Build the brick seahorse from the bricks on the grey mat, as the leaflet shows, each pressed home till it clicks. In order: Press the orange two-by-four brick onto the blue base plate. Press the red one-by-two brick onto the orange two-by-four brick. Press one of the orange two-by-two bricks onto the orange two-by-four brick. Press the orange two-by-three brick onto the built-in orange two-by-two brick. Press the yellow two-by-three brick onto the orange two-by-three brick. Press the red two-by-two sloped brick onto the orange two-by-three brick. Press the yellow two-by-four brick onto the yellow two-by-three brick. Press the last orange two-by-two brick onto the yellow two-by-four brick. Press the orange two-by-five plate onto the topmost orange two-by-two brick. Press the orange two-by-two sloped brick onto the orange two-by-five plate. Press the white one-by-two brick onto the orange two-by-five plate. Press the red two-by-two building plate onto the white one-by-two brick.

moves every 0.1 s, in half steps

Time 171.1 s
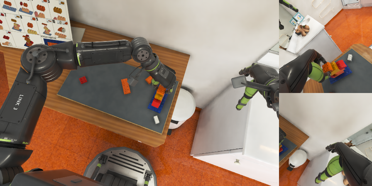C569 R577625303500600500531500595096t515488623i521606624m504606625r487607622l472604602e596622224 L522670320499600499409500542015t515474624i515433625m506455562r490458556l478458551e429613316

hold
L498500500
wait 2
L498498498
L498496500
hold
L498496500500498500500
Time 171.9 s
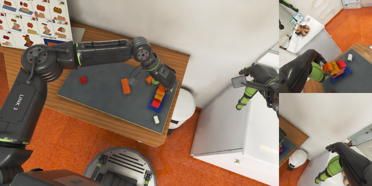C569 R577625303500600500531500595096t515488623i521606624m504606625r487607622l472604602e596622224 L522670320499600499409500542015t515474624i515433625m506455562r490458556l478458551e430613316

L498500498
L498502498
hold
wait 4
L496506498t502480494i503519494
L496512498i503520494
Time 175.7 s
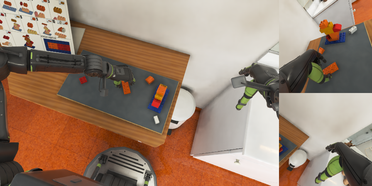C569 R577625303500600500531500595096t515488623i521606624m504606625r487607622l472604602e596622224 L483692335499600500403499476026t515482624i515424625m506456574r490460566l479461560e394609314

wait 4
L500498498
hold
hold
hold
Lt500501500i500499500
Lt500507501i500491501
Lt500518501i500481501
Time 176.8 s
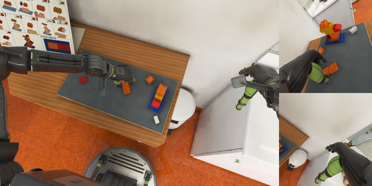C569 R577625303500600500531500595096t515488623i521606624m504606625r487607622l472604602e596622224 L483692335500600500403499476030t515484625i515421626m506456574r490460566l479461560e394609314

Lt500523500i500475499
Lt501522498i501481497
hold
Lt500506498
hold
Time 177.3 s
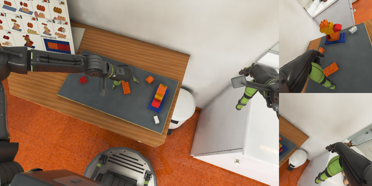C569 R577625303500600500531500595096t515488623i521606624m504606625r487607622l472604602e596622224 L483692335500600500403499476070t515511623i515395624m506456574r490460566l479461560e394609314

hold
hold
hold
L498504500t500488502i499512502
L496508500t500484500i499517498
L496512500t500485497i500514496
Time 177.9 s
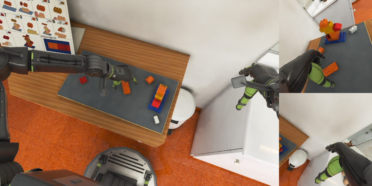C569 R577625303500600500531500595096t515488623i521606624m504606625r487607622l472604602e596622224 L483693335499600500403499476055t515501624i515407625m506456574r490460566l479461560e394609314

L496516500502498500500t500489491i500512486
L498520500t501488484i501511485
L498524500t501489487i501510489
L498524500t501488492i502510496
L498522498t501490497i501507499
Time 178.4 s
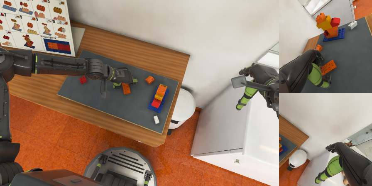C569 R577625303500600500531500595096t515488623i521606624m504606625r487607622l472604602e596622224 L482699335499600500403499475025t516482608i516426608m506456574r490460566l479461560e395613315

L500514498t501496499i501505500
L500510498t501494499i501505500
Lt499502499i500503499m500500499
Lt499501500i500502500m499500500
Lt499501500i500502499m500500499
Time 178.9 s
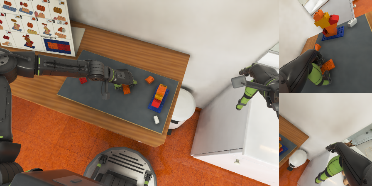C569 R577625303500600500531500595096t515488623i521606624m504606625r487607622l472604602e596622224 L483702335499600500403499475017t517477606i517433607m506456574r490460566l479461560e396614315

Lt501497499i501504499m500500498r500499498l500500498
Lt501496499i501504499m500500497r500500497
L498500498i501504499m500500497l501500497
Lt500497501i500503501m500500503r500500502l500500502
Lt500496501i500503501l500500502
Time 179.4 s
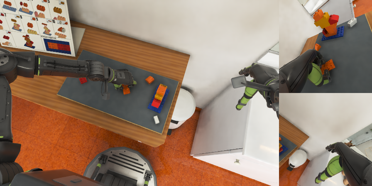C569 R577625303500600500531500595096t515488623i521606624m504606625r487607622l472604602e596622224 L483702335499600500403500475010t517472606i518438607m506457571r491460564l479461558e396615315

Lt500499500i499499501m500500503
Lt501498499i500501499m500500499r500500499l500500499
Lt501496498i501504498m500500497r500500497l501500497
Lt501495498m500500497
Lt500494498i501506498m500500497r500500497l501499497
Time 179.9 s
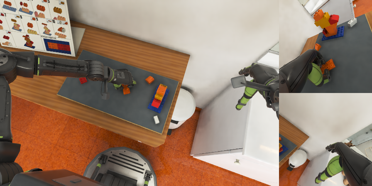C569 R577625303500600500531500595096t515488623i521606624m504606625r487607622l472604602e596622224 L482702335499600500403500475008t518471607i518438607m506457571r491460563l479461557e396614315

L500496498m500500497r500500497
L500490498m500500497l500500498
L500482498t501494497i501507497m500500497r499500497l500500498
L498476498t501496498i501505498m500500497l500500498
L498472498t500498499i500504499m500500497r500499498l500499498e496480498
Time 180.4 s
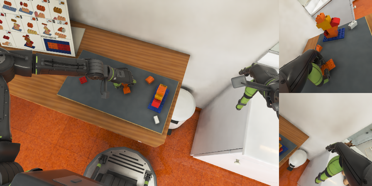C569 R577625303500600500531500595096t515488623i521606624m504606625r487607622l472604602e596622224 L483698335499600500403500475007t518470607i518438608m506457566r490460559l479460553e395613315

L498470498m500499498l500499499e496478498
L500470498m500499500r500498500l500499500
L498474500i501504498m500500501l500500501
L498484500
hold
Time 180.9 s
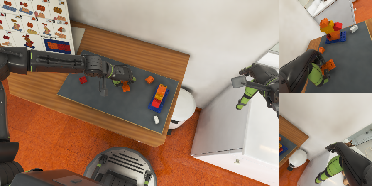C569 R577625303500600500531500595096t515488623i521606624m504606625r487607622l472604602e596622224 L483692336499600500403500475007t518470607i518438608m506456566r490458558l478459553e394609314

hold
L506480496500506498500
L515460491500514498500m500500501r500501501
L535444485500526500500
L556436478500534500500
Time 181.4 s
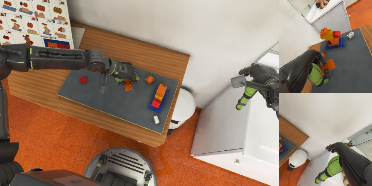C569 R577625303500600500531500595096t515488623i521606624m504606625r487607622l472604602e596622224 L488684333500600500401500489007t518470607i518439608m506456567r490459559l478459553e395607315

L568438475500538500500
L574442472500540500500e565502513
L578448470500542500500e571504510
L582450469500542498500e581506508
L580458470498538498500t500497498i501505498m500500499r500499499e585510503
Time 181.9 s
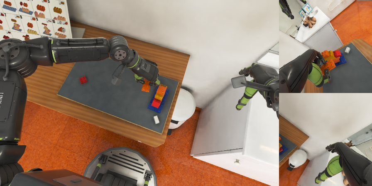C569 R577625303500600500531500595096t515488623i521606624m504606625r487607622l472604602e596622224 L510669326501600500404501526007t518470607i518438608m506456567r490459559l478459553e413608317

L574464470500536498500i501506497l500500499e586510499
L562478473500528500500t500496497m500499498r500499498e580510496
L551492480500520500500t500495497i501507497m500499498l500499498e566512493
L527506490500510498500i501507496m500499498r499499498e536514495
L506516496t499497498i501505497m500500498e514514499
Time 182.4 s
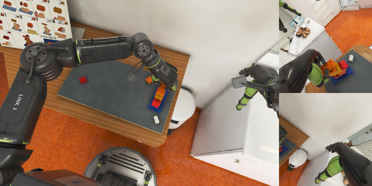C569 R578625303500600500531500595096t515488623i521606624m504606625r487607622l472604602e596622224 L523667321501600499411501545008t518470607i518438608m506455564r490457557l478458551e430610316

L498514500t499498498i501504498m500501500l501500500
L496508500m500501502r500501501l501501501
L498502498r500501502l501501502
L498500498m500500502
hold
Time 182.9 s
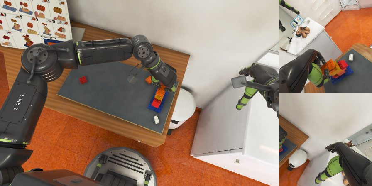C569 R577625303500600500531500595096t515488623i521606624m504606625r487607622l472604602e596622224 L523669321501600499410502544007t517470607i518438608m506456566r490458558l479459553e430612316

hold
hold
hold
hold
L496496498
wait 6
L496500500
L496502500500498500500
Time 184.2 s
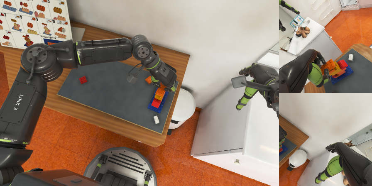C569 R577625303500600500531500595096t515488623i521606624m504606625r487607622l472604602e596622224 L523669321501600499410502544007t517470607i518438608m506456566r490458559l479459553e430612316

L498504500
L498504498
L498502498
Lr500500501l500500501
Li501506497
Lt499497499m500500499r500500499l500500499
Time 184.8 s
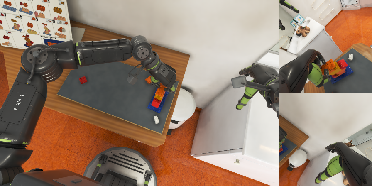C569 R577625303500600500531500595096t515488623i521606624m504606625r487607622l472604602e596622224 L523670321501600499410502543007t517470607i518438608m506456566r490458559l478459554e430612316

Lt499496498i501507496m500499498r500499498l500499498
Lr500499497
Lt500495498i502508496m500499498l500499499
hold
Ll501500499
L498506498i501508496
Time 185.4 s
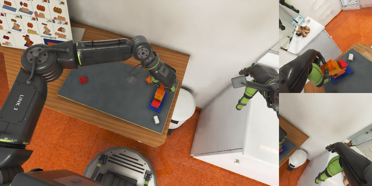C569 R577625303500600500531500595096t515488623i521606624m504606625r487607622l472604602e596622224 L523670321501600499410501543008t518470607i518438608m506455563r490457556l478458551e430612316

L496512498
L496518498
L496522498
hold
hold
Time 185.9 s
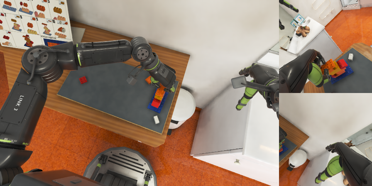C569 R577625303500600500531500595096t515488623i521606624m504606625r487607622l472604602e596622224 L523671321502600499410502543008t517470606i518438607m506455563r490457556l478458551e430613316

L496516498500500502500
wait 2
L496512498t500498499i501504498
L496506498t501500500i500501500
L496502498t500503500i500498500
L498498498t499505501i499496500
